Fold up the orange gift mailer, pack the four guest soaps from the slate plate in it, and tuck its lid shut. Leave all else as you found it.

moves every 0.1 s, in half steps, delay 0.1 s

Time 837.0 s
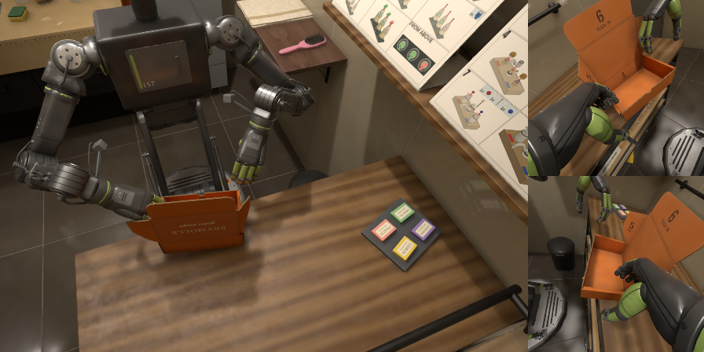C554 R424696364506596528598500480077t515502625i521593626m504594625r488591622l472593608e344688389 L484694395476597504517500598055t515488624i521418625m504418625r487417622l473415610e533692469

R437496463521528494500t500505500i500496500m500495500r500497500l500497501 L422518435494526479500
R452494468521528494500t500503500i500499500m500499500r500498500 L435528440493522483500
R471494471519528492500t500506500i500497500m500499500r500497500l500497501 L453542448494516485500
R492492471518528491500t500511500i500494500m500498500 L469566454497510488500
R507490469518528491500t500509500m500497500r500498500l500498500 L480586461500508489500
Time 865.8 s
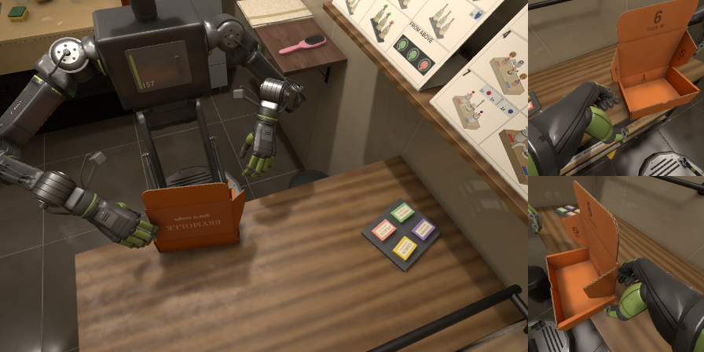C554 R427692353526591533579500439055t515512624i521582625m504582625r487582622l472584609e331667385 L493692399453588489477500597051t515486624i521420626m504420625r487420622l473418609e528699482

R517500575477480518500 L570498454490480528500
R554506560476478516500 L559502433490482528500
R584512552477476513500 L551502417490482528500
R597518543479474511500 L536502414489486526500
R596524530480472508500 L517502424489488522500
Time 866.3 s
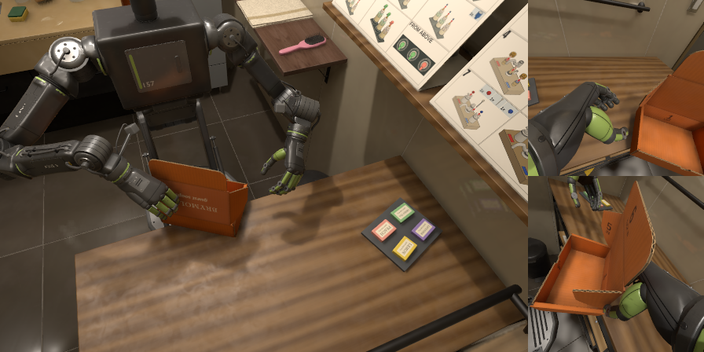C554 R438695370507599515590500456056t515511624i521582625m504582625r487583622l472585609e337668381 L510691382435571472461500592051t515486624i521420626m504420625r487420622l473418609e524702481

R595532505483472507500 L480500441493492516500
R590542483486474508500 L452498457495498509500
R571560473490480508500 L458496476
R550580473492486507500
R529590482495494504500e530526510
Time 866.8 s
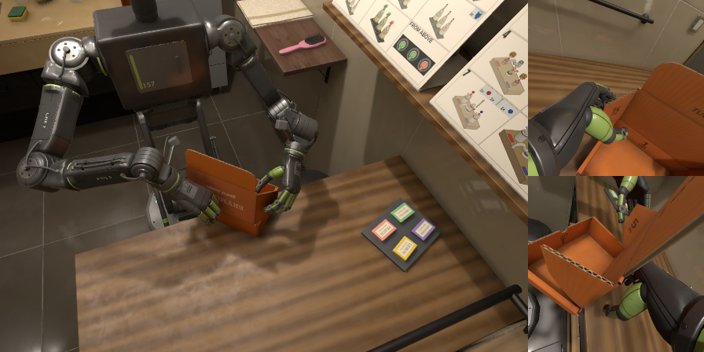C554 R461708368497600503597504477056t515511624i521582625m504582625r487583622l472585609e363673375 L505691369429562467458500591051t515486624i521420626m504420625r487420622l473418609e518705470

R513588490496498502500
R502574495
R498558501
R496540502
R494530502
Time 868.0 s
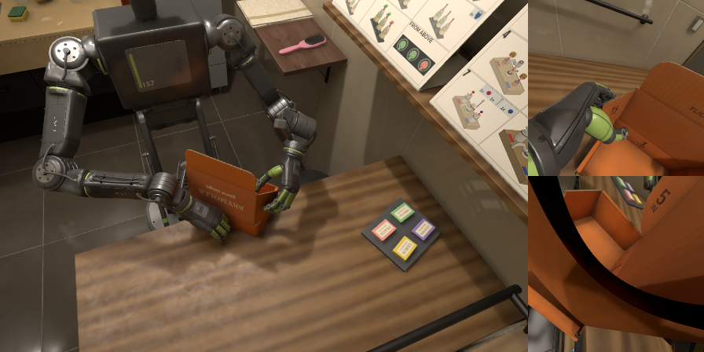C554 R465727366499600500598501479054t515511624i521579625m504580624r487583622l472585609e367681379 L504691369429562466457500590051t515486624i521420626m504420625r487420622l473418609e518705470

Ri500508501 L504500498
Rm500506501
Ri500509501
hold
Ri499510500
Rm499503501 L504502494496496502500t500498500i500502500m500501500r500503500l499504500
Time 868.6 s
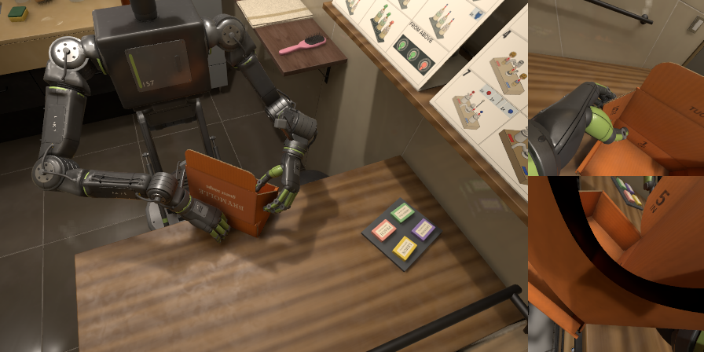C554 R465726366499600500598501480055t515511624i521580626m504584625r487583622l472585609e366681379 L505691370429562466457500590051t515486624i521420626m504420625r487420622l473418609e518704470

Ri500511500 L508504488493490503500t500492499i500505499m500502499
Ri500511500 L509506485489486505500t500495500i500506500m500505500r500505500l500504500
Rm500502501 L510504483487484505500t500496500i500505500m500505500r500505500l500504500
Ri500512500 L509504485491488504500t500498500i500503500m500504500
Rm500501501 L505502491496494502500m500501500
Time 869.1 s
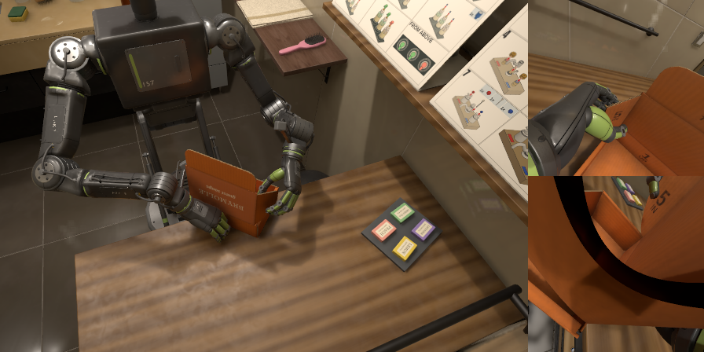C554 R464726366499600500598501480056t515511624i521580625m504584625r487583622l472585609e366681379 L507691366431556454448507585039t515480624i521427626m504425625r488426622l472424609e514708472

Ri500512500 Lt500492499i500505499m500502500
Ri500513500 Lt500498500i500502500m500501500
Rm500500501 Lt500494499i500504499m500502499r500506500l500506500
Ri501514500 Lt500498500i500504500m500505500l500504500
Rm500499502 Lt500498501r500506500l500505500
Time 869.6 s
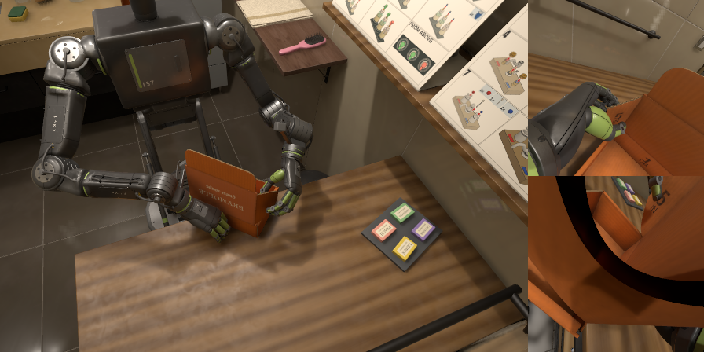C554 R464726366499600500598501480056t515511624i521580625m504584625r487583622l472585609e366681379 L507692366432556452447507584030t515474623i521431625m504428625r488430622l472428609e513708472

Lt500499501m500504501r500506500l500505500
Ri500515500m499498502 Lt500498500i500503500m500505500r500506500l500505500
Lt500496500i500503500m500505500r500506500l500506500
Ri500506499 Lt500496500i500503500m500505500r500506500l500506500
Rt500502500i500506499m500500501 Lt500496500i500503500m500505500r500506500l500506500
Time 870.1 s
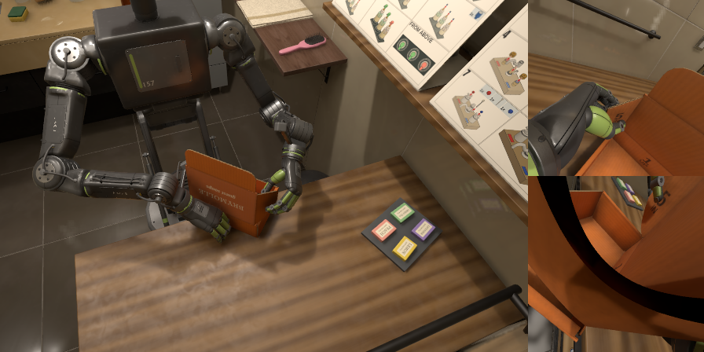C554 R465727366499600499598501480062t515511624i521594626m504582625r487583622l472585609e367681379 L507692366432556453447507584020t515471624i521436625m504436625r488440622l472436610e513708472

Rt501507500i500497501m500499501 Lt500496500i500504500m500505500r500506499l500506500
Rt501513499i500493501m500498500 Lt500496500m500505500r500506499l500506500
Rt501515499i500490501m500497501 Lt499496500i500504500m500505500r500505500l500506500
Lt499496500i500504500m500505500r500503500
Ri500489500 Lt500496500i500504500m500505500
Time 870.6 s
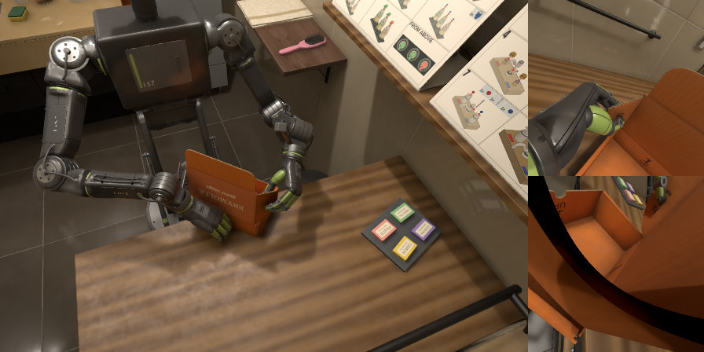C554 R465727366499600500598501480055t515519624i521595625m504581624r487583622l472585609e367681379 L507692366432556453447507585007t515465624i521441625m504443625r487448622l472445610e513708472

Rt500504500 Lt500495500i500504500m500505500
Rt500499500m500499500 Lt500501500i500504500m500504500
Rt500497501i500493501m500500501 Lt500501500i500504501
Rt500495501i500494501 Lt500495499i500501500l500504500
Rt500494501i500495501m500501501 Lt501487497i500503498m500502499r500501499
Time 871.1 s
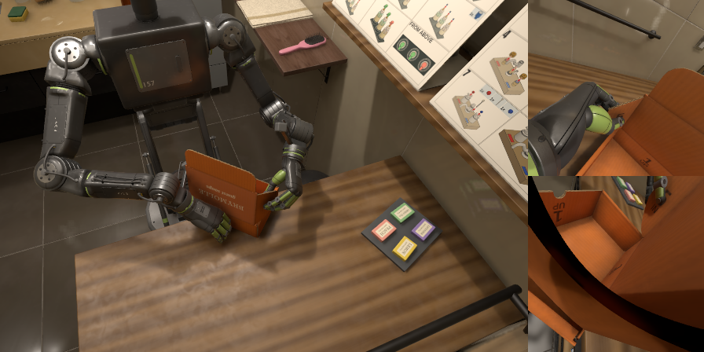C554 R466727366499600500598501480050t515521624i521592625m504580624r487583622l472585609e367681379 L507692365432556453447507585002t515465625i521447626m504448626r487449622l472447610e513708472

Lt502481494i499506496m500504498r500502499
Rt500493501 Lt502481493i499506496m500505497
Rt500492501i500496501 Lt502481493i499508496m501507496
hold
Rt500492500i500496500 Lr501503499
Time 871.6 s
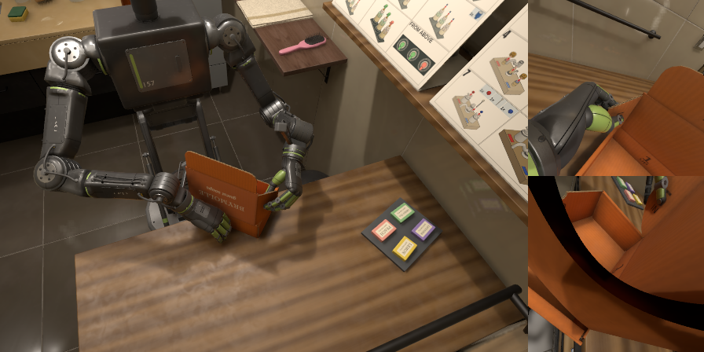C554 R466727366499600500598501480051t515520624i521592625m504581624r487583622l472585609e367681379 L507692366432556453447507585000t515461624i520447625m504448626r487449621l472451610e513708472

hold
Rm500501501
hold
hold
L496498500
hold
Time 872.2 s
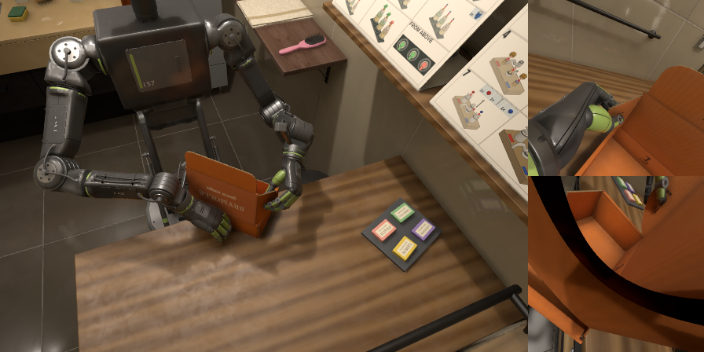C554 R466727366499600500598501480056t515516624i521592625m504581624r487583622l472585609e367681379 L507692366432556453447507585000t515461624i520447625m504448626r488449621l472451610e513708472

Rt500498501
Rt500499501i500495501
hold
R484526502t500499500
R478510498503504507500t500497500m500502501r500501500
R469492493503506507500t500493500m500503501r500503500l500502500
R455470486504510505500t500492500i500495500m500503500r500504500 L497498499
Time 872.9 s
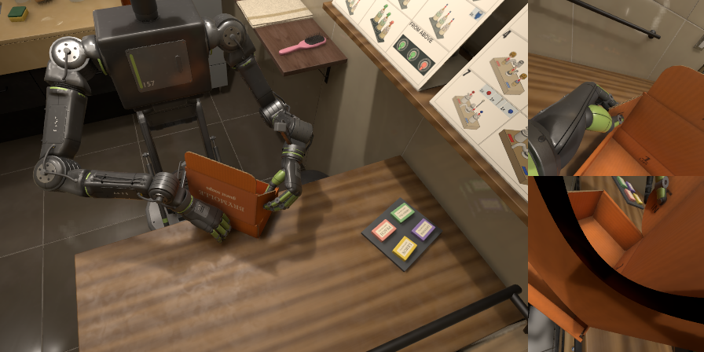C554 R464726366498600500598502479057t515515624i521592625m504583625r487583622l472585609e367680379 L507692365432556453447507585000t515460624i521447625m504448625r488450621l472451610e513708472

R445452481507512501500m500503500l500502500
R427444475511514500500m500502500l500502500 Lt500482493i500508497m500508497
R414444470516516496500t500499500i500499500l500501500
R411444471517518493500
R411448478515520494500t500502500r500498500l501498500 L499500498500498500500
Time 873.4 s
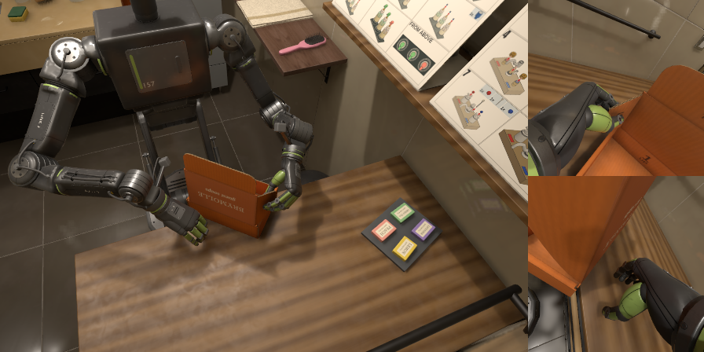C554 R448715360498600509595505468064t515508624i521586625m504587625r487587622l472589609e352675378 L507692365432556453447507585000t515461624i521447625m504449626r488450621l472451610e513708472

R411448488512520493500t500506500i500497500m500499500e416466521 L508500488500494500500
R409450498510520492500t500504500i500496500m500496500r500496500l500498500 L514500477501488502500
R406450508509522490500t500504500i500497500m500498500l500498500 L518500475501480502500
R411456514508522488500t500499500m500497500 L516500481500474500500
R444472512t500499500 L514498488500468500500
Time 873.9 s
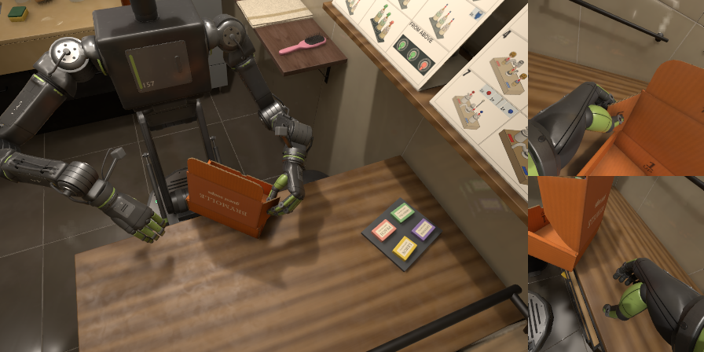C554 R424702357509598519587502450056t515512624i521583625m504584625r487583622l473586610e328666386 L510692361436556447440507580000t515460624i521446625m504449626r488450621l472451610e511708469

R488490507502504499500 L513498488498462501500
R540496508497502503500 L510500487500462500500
R581494513493502505500 L506500487500464500500e453514480
R598490519493500505500 L504498488500464500500e465510484
R600488522491500506500 L500500489500464500500e470506484
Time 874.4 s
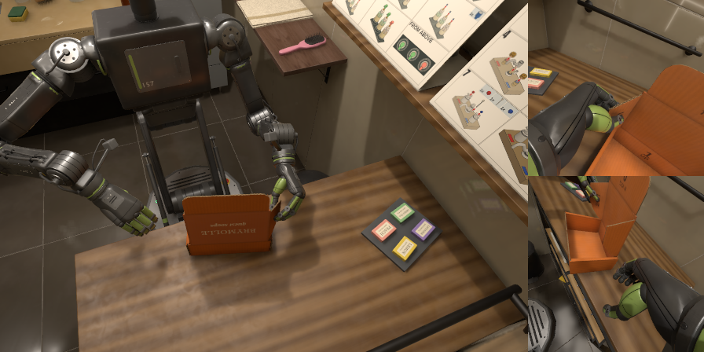C554 R425698360512598518583500445056t515511624i521582625m504582625r487583622l473585610e328666386 L513692356456556429418507557000t515461625i521447625m504449626r488450621l472451610e500712465

R597488521491502506500 L498500486500464500500i499507498m501508496e471502477
R590490520493502505500 L494500479500464500500e471498471
R555494512494502502500 L490502470500464500500e471494460
R519498505 L486502467500466500500e471490456
L487502477502480499500e481492469
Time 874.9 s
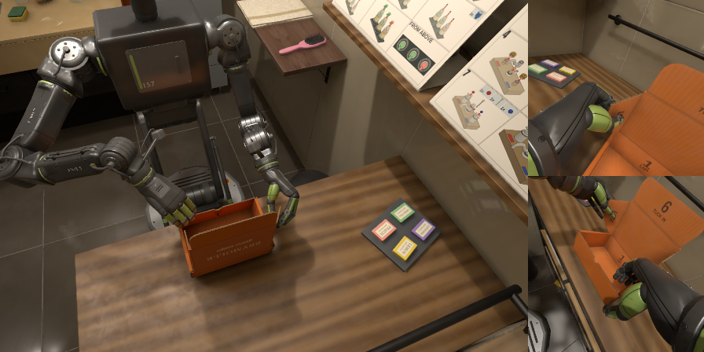C554 R448696364507599512583500444056t515511624i521582625m504582625r487583622l473585610e350669376 L514691350482555419404507526000t516460624i521446626m504449626r488451621l472451610e493713458

Le493496488
L500502500501498502500
hold
hold
L501502502500502500500
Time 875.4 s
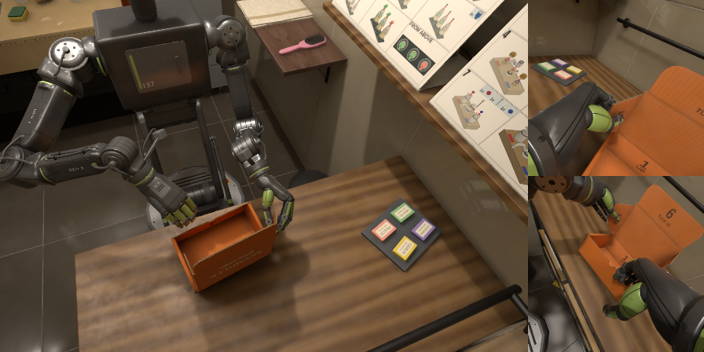C554 R448696364508599511583500444056t515511624i521582625m504582625r487583622l473585610e351669376 L512691347490556417402507517000t516460625i521446626m504449626r488451621l472451610e490712454

hold
Lt499482493i500508497r500499500
hold
hold
R499496503
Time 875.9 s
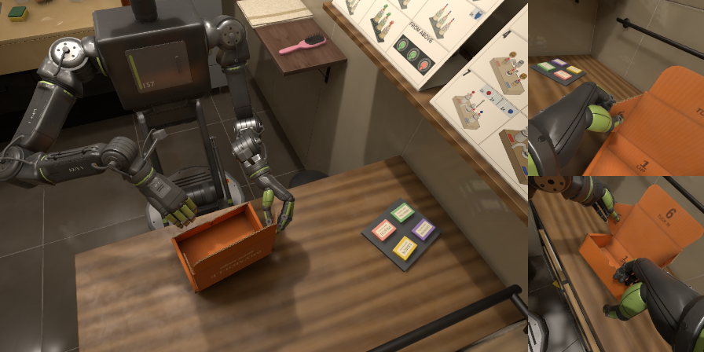C554 R448696364508599511583500444056t515511624i521582625m504582625r487583622l473585610e351669376 L512691347490556417402507517000t516460624i522446626m504449626r488450621l472451610e490712454

R497496503
hold
hold
hold
L496502510494500496500e506506519
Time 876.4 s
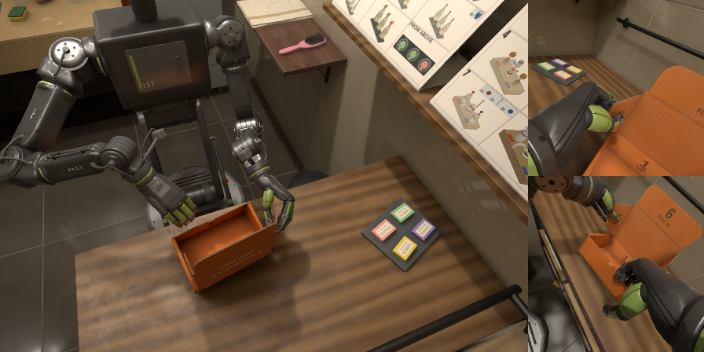C554 R448696364508599511583500444056t515511624i521582625m504582625r487583622l473585610e350669376 L512692347490556417402507517000t516460624i522446626m504449626r488450621l472451610e490712454

L489502522486500493500e509514537
L487504527484500492500e509516548
R504498500500496500500 L486504529484500492500e509514548
R524500490496486502500 L485504528484500492500e508512546
R548504480493474505500 L488506524486500493500e506510543
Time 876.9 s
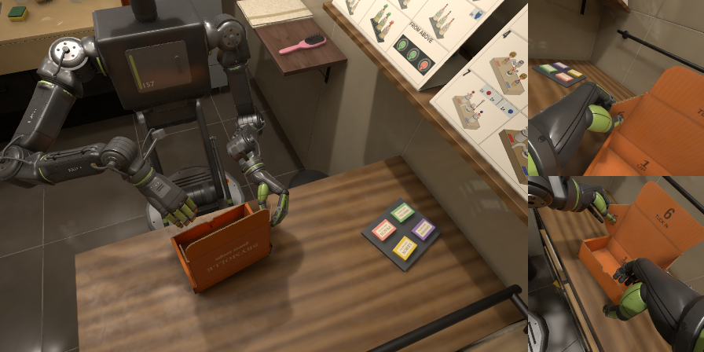C554 R448696364507599511584500446056t515511624i521582625m504582625r487583622l473585610e350669376 L509692353494546411402516515000t515461625i522447626m504449626r488450621l472451610e491715463

R559508476490470506500 L493502516490502496500
R561514475489472505500
R560528473491476504500
R558542472493482505500
R554560474494488507500
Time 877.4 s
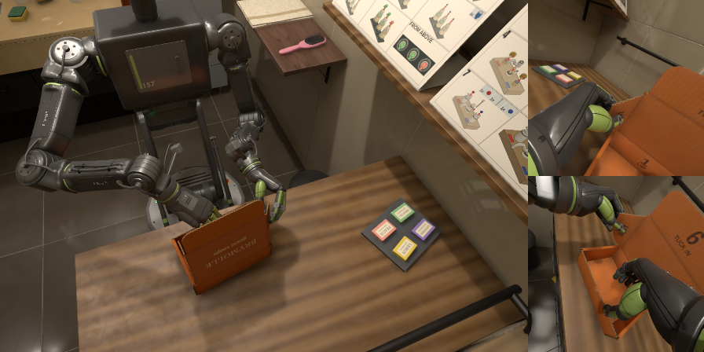C554 R464701356500600505595501468056t515511624i521582625m504582625r487583622l473585610e366668373 L508692355494541409403520515000t515461625i522447626m504449626r488450621l472451610e492716469

R549574478494490507500 L499498503
R535580486496494506500
R520576492497496503500
R506566498
R500552500
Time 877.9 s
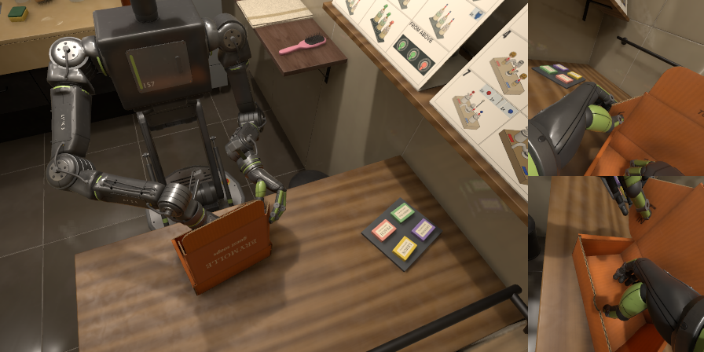C554 R474721351494600501597506475056t515511624i521582625m504582625r487583622l473585610e380674375 L508692355494541409403520515000t515461625i522447626m504449626r488450621l472451610e492716469

R498538501e502512506
R497526503 Lt498482493i499507497m500508495
R493526503
R493526503i500503501m500503501
Ri500504501
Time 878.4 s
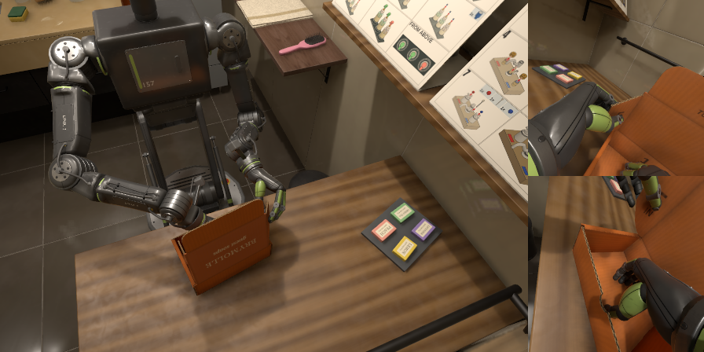C554 R475726351498600500597502475054t515511624i521580624m504580624r487583622l473585610e380676377 L508692355494541409403520515000t515460624i521446626m503449625r488450621l472451610e492716469

hold
Ri500505501m500504501
Ri500506501m499505501
Rm499505502 L501498502
Ri500507502m499506502 L503498503
hold
Ri500508501
Rm500505501
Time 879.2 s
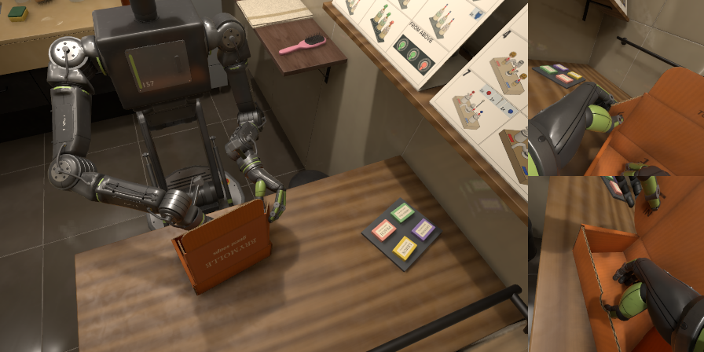C554 R475726351499600500597501475055t515511624i521580626m504582625r487583622l473585610e380677377 L508692356494541409403520515000t514460624i521447626m503449625r488449621l472451610e492716469

Ri500509500m500505501
Lt500491497i500503499m501504498
Ri500510500m500505501 Lt500499500i500500501m500501500
Lt500502500i500498500m500498500r500498500l500498500
Ri500510500 Lt500504500i500495500m500496500r500496500l500495500
Ri500511500 Lt500510499i500490499m500485501r500492499l500489500
Lt500514499i500485499m500488499r500483501l500480500
Lt500510499i500489499m500488499l500484500
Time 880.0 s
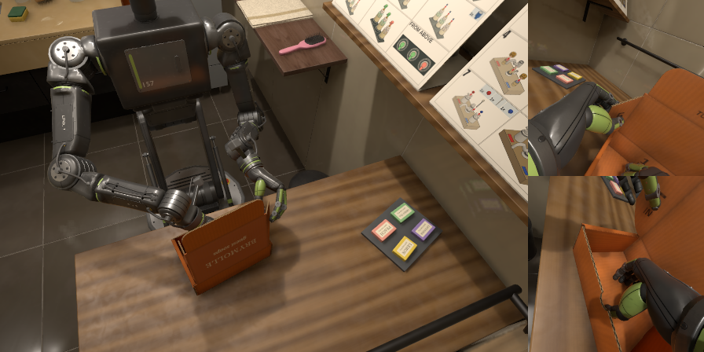C554 R474726351499600500597501475056t515511624i521581626m504583625r487583622l473585610e379677377 L508692356494540409403520515009t515466625i522441626m503442626r488445621l473445610e493716469

Lt500505500m501494499
Ri499511500 Li500499500l500496499
Lr500499500
Ri499512500 L500496504506494504500t500501500i499499500m500499500r500498500l500498500e504496490
Rm501504501 L498490516515484511500e513490473
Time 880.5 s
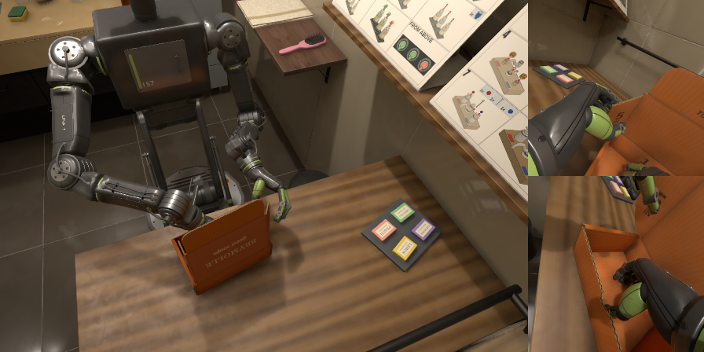C554 R474726351499600500597501475056t515511624i521581626m504583625r487583622l473585610e379677377 L508692356495541409403520515030t515476624i521431625m504430625r488431622l473428609e493716469

L497482525520480513500t500503500i500497500m500497500r500497500l500497500e520486464
Ri500513499m501503501 L498482531520484511500l500498500e524484469
L500484537516498507500t501504500i500496500m500496500r500496500l500496500e530488494
L502486542510514503500e538494525
L504490542506526498500t500504500i500497500m500497500r500496500l500497500e547496548
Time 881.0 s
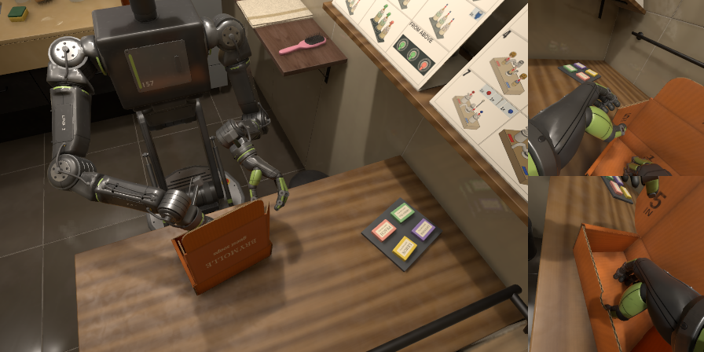C554 R474726351499600500597501475058t515511624i521585625m505584625r487583622l473585610e379677377 L507688363500553415401510506037t515479624i521427625m504427625r488427622l473425609e498713464

Ri500506500m499502502 L508492536502534495500l500498500e558490558
Rt500502500i500504500m499502501 L517498521503536497500t500503500i500497500m500497500r500497500l500497500e567480555
Rt500506500i500496501m499500501 L531504507505534502500
Rt500511499i500492500m500498500 L542508492509534505500t500502500i500498500m500498500r500498500l500498500
Rt501513499i500491500m500497500 L551512482511534506500t500502500
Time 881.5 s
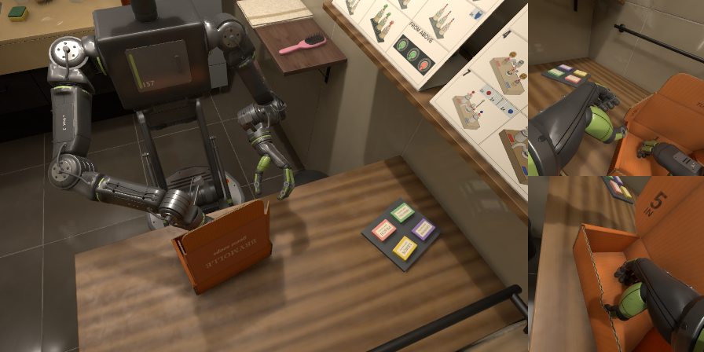C554 R475726351499600499597501475058t515512624i520588625m504583625r487583622l473585610e380677377 L510687371478557421406510534046t515483624i521423625m504423625r488422622l473420609e514709477

Rt501508499 L552514475512534508500t500502500i500498500m500498500r500498500l500498500
Rt500501500 L546512470512532508500r500499500
Rt500496501m500501501 L537508468509532505500m500499500
Rt500494501i501495501 L524504469503534503500
Rt500493501m500502501 L515500468500534500500
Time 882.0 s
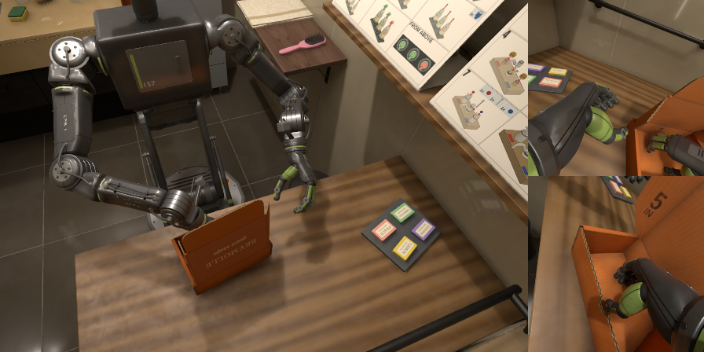C554 R476726351499600500597501475046t516521624i520585625m504579624r487583622l473585610e380677377 L522691365452562438421500562050t515485624i521421625m504420625r488420622l473418609e531696479

L508498467500534500500
Rt499495500i500496500 L502498467500534500500
Rt499496500 L496498469500536500500
L482498466500536500500
Rt500496500m500503501 L462498459499534498500
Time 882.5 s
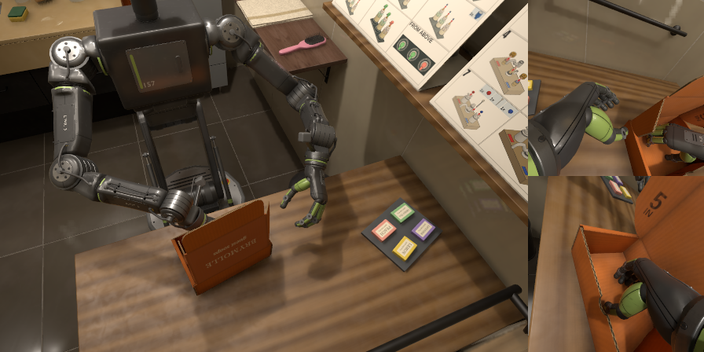C554 R476726351499600500597501475051t515516624i520585625m504579625r487583622l473585610e380677377 L524691357434562457445499584050t515485624i521420625m504421625r488420622l473418609e536688470

Ri501497501 L458498465499526498500
L476498484
L493498499500504500500
hold
hold
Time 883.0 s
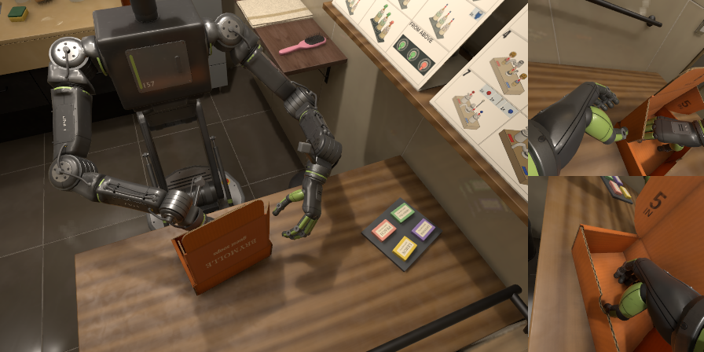C554 R475726351499600500597501475055t515513624i521586625m504581625r487583622l473585610e380677377 L517691351427562470462500593050t515485624i521420625m504421625r488420622l473418609e534686460

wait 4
L497500499
hold
hold
hold
L476502503500496500500
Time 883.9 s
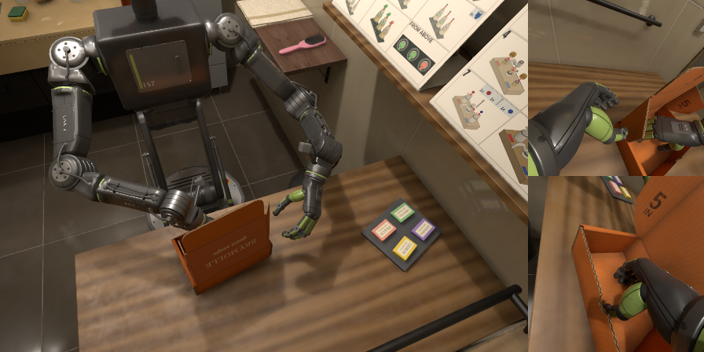C554 R475726351499600500597501475055t515513624i521586625m504580625r487583622l473585610e380677377 L517691351427562470462500593050t515485624i521420625m504421625r488420622l473418609e534686460

L455506505500494500500
L448506499500494500500
L451500490500496500500t500499500r500502500l500502500
L455496479500494500500t501495500i500502500m500501500
L460492471500490500500t501491499i500504500m500502500r500505500l500505500
